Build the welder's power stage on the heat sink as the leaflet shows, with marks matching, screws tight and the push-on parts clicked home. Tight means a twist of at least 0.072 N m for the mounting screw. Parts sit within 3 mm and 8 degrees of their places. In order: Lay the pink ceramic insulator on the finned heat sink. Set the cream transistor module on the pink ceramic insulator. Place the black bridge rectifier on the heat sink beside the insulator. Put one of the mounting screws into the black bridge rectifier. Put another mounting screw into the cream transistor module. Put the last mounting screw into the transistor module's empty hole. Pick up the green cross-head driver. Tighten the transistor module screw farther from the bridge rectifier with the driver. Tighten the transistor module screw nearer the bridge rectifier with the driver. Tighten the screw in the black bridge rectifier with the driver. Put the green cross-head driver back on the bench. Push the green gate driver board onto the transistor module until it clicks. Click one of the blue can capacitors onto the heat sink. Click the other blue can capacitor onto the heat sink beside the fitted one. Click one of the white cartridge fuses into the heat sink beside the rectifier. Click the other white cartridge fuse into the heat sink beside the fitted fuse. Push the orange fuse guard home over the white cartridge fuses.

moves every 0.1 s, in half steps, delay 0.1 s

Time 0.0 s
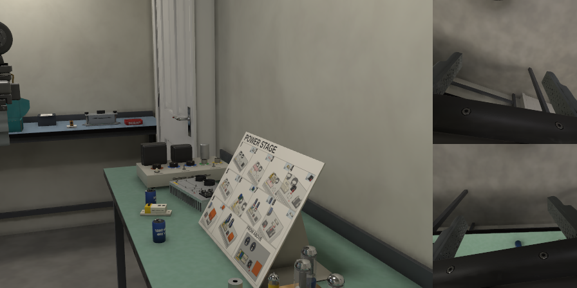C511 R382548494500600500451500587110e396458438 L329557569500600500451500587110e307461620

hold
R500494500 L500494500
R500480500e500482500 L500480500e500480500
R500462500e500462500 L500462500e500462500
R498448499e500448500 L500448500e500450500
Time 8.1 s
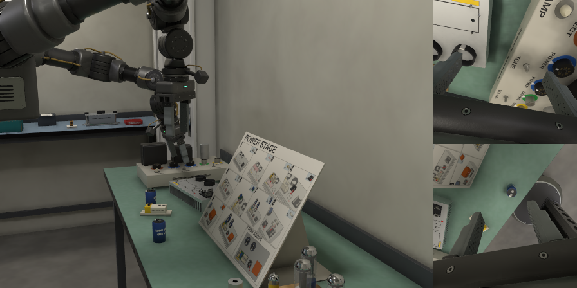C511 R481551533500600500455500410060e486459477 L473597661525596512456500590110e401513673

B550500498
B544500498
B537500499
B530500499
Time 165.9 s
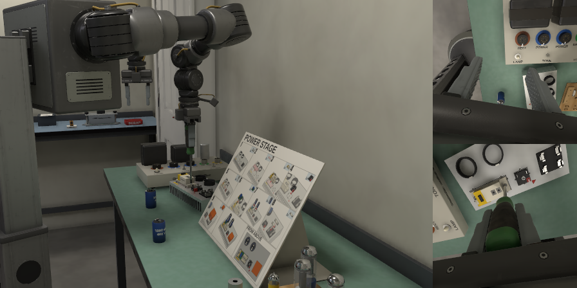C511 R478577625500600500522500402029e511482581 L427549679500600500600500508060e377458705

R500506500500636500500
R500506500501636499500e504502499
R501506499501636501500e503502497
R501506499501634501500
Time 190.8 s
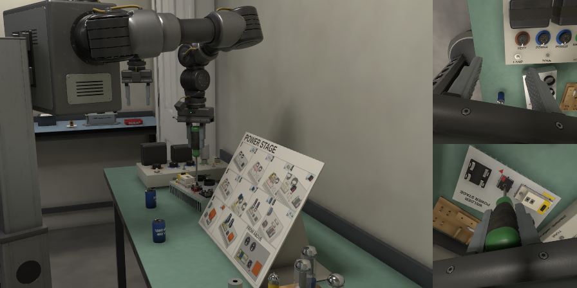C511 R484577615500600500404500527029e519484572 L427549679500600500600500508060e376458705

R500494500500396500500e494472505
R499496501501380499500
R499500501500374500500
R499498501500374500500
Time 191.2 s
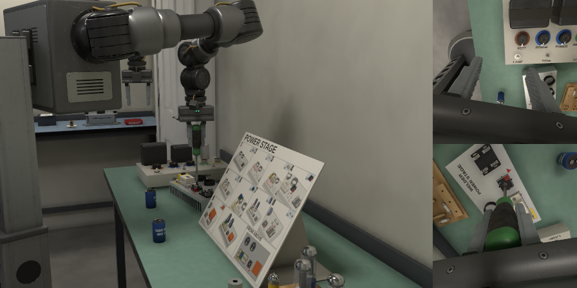C511 R483576615500600500408500461029e518480573 L427549679500600500600500508060e377458705

R500500500500374500500e493476504
R500500500500374500500
R500498500500374500500
R499498501500374500500
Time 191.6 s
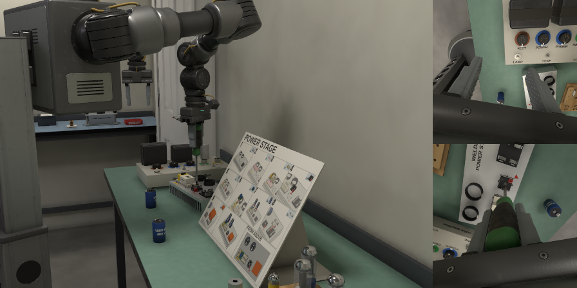C511 R484576615500600500467500406029e516476574 L427549679500600500600500508060e376458705

R497498500501374499500e488476508
R499500499501374499500
R499500499500374500500
R500500500500374500500
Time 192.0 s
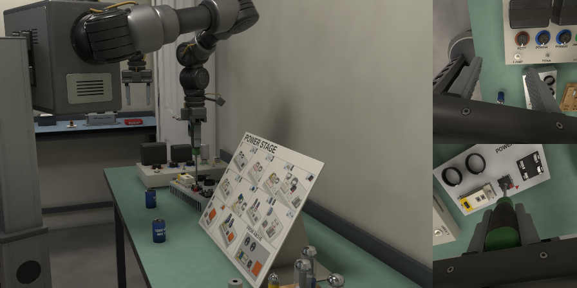C511 R483576615500600500548500412029e514472575 L427549679500600500600500508060e376458705

R500498500500374500500e487478509
R499498499500374500500
R499498499500374500500
R499500499500376500500e485478508
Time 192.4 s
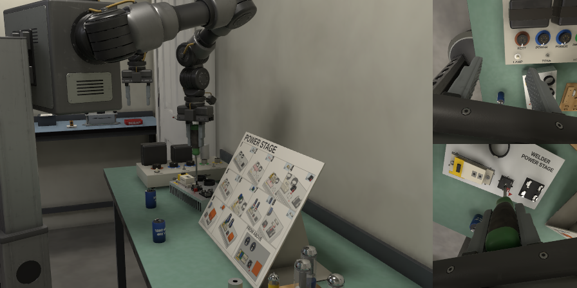C511 R483576615500600500597500477029e512468576 L427549679500600500600500508060e376458705

R500500497500376500500
R500498497500374500500
R500498497500374500500e497494500
R501498499500374500500
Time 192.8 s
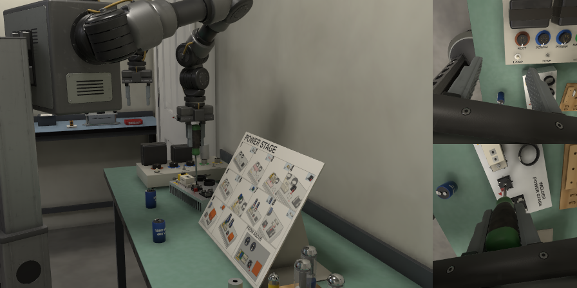C511 R483576615500600500588500548029e510465577 L427549679500600500600500508060e376458705

R501502499500380500500
R501506499500400500500e504508499
R500512500500438500500e511524498
R500510500500508500500
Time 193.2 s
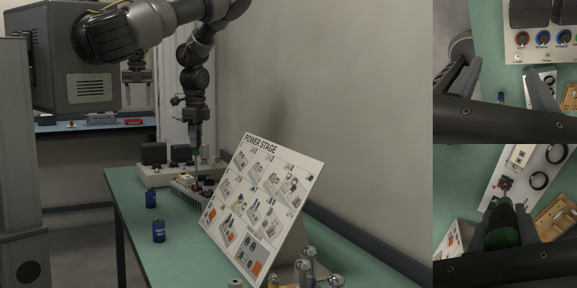C511 R483577615500600500524500597029e510466577 L427549679500600500600500508060e376458705

R500508500500574500500
R500506500500612500500
R500506500500624500500
R500506500501626501500
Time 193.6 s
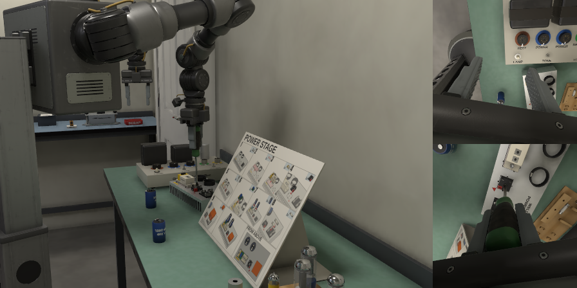C511 R483577615500600500564500577029e513470576 L427549679500600500600500508060e376458705

R500506500501628501500e512522492
R499506501501626501500
R499506501500628500500
R499506501500628500500
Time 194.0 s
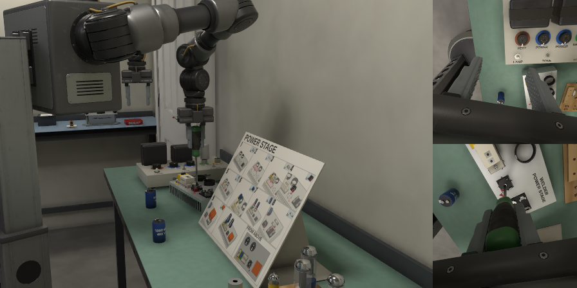C511 R483577615501600500600499505029e514474575 L427549679500600500600500508060e376458705

R501506501501626501500
R501506501501626501500e512526492
R501506501501626501500
R500506500501626501500e504510496
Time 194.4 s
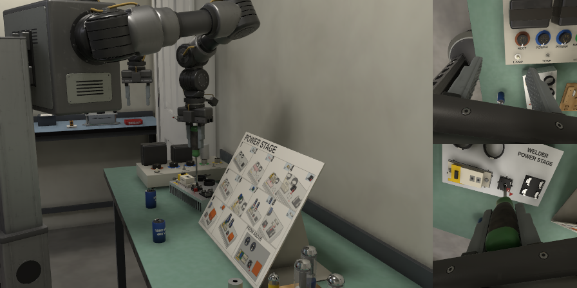C511 R483577615501600499572499430029e516478574 L427549679500600500600500508060e376458705

R500506500501626501500
R500506500501626501500
R500506500500626500500
R501506501501628501500e507522493
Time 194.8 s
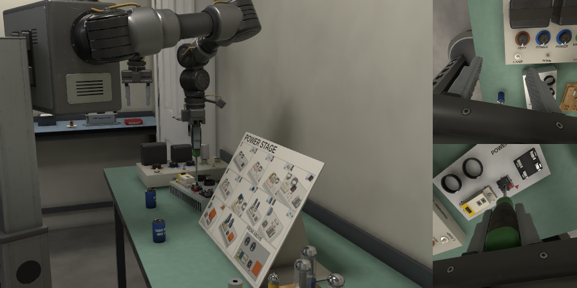C511 R483577615501600500498500400029e517481573 L427549679500600500600500508060e376458705

R500506500501628501500
R500506500503628500500e503508497
R500506500503626500500e500500500
R500506500501626501500
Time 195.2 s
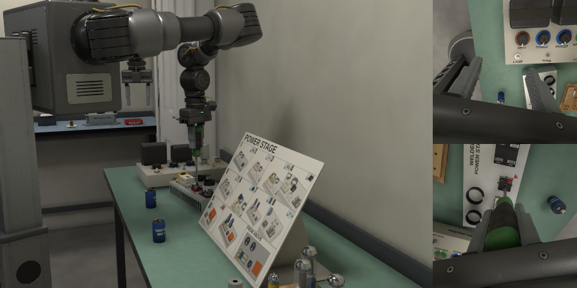C511 R483577615500600500432500427029e518483573 L427549679500600500600500508060e376458705

R500506500501626501500
R500506500501628501500e507520493
R500506500501620501500e502510496
R500506500500582500500
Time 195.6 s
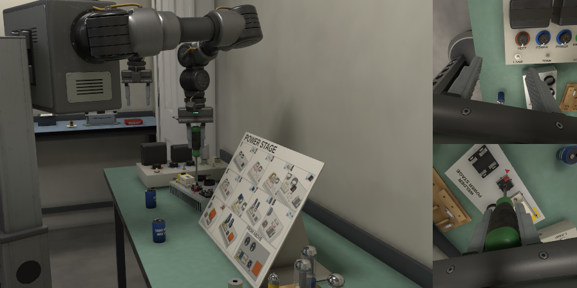C511 R483577615500600500400500510029e519484572 L427549679500600500600500508060e377458705

hold
hold
hold
hold
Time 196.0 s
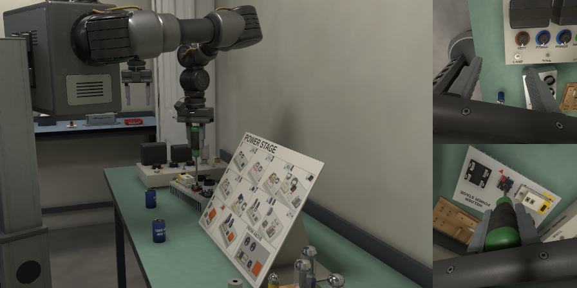C511 R483577615500600499406501534029e518484572 L427549679500600500600500508060e376458705

R500498500501482501500
R500492500501458501500
R501490501500424500500
R500492500501398499500
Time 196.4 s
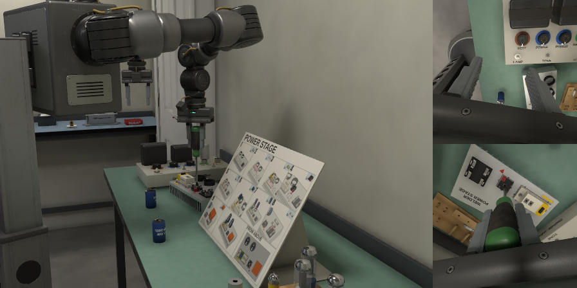C511 R484577615500600500401500517029e518483572 L427549679500600500600500508060e376459705

R499498501501380499500e493478507
R497500500500374500500
R500498500499374499500
R500500500499374499500e490476507
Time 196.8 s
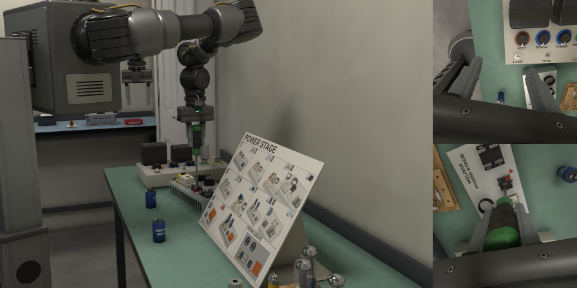C511 R483576615500600500418500443029e517479573 L427549679500600500600500508060e376458705

R499500501500374500500
R500498500500374500500
R497496500500374500500
R499498499500374500500e490476507
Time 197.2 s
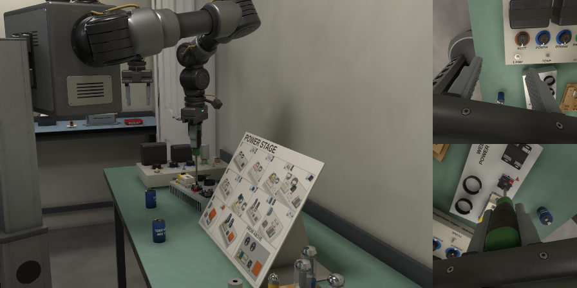C511 R483576615500600500487500401029e516475574 L427549679500600500600500508060e376459705

R497500500500374500500
R500500500500374500500
R500500500500374500500e488478508
R499500499500374500500
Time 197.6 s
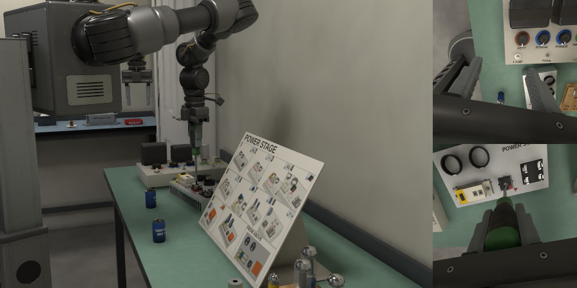C511 R483576615500600500565500424029e513471575 L427549679500600500600500508060e376459705

R499500499500374500500
R499500499500374500500
R500498497500374500500e487478506
R500498497500374500500
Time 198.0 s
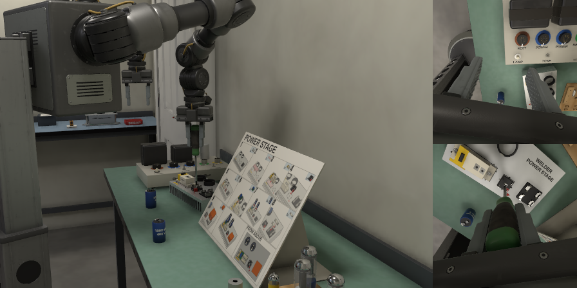C511 R483576615500600500600500497029e511467577 L427549679500600500600500508060e376458705

R501498499500374500500
R500500500500374500500e496494501
R500498500500376500500
R501500499500380500500
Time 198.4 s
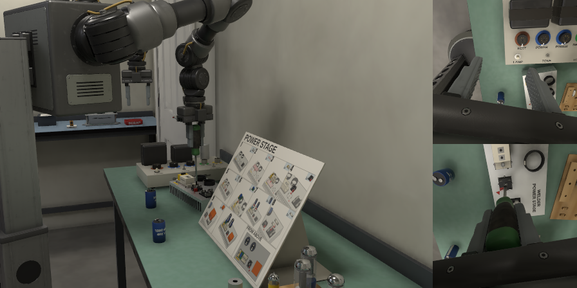C511 R483576615500600500569500573029e510465577 L427549679500600500600500508060e376459705

R501506499500402500500e499498501
R499512499500438500500e511522498
R499512499500508500500e519534494
R500506500500572500500e517530492
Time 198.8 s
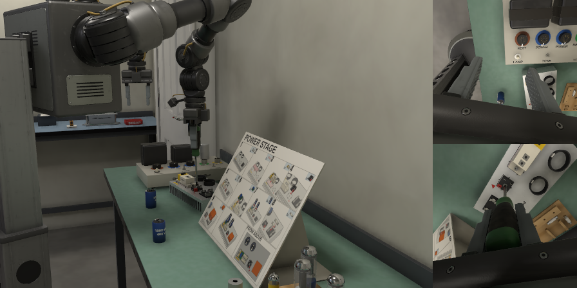C511 R483577615500600500521500598029e510466578 L427549679500600500600500508060e376459705

R500506500501612501500
R500506500501624501500
R500506500501628501500
R500506500501628501500e510522493
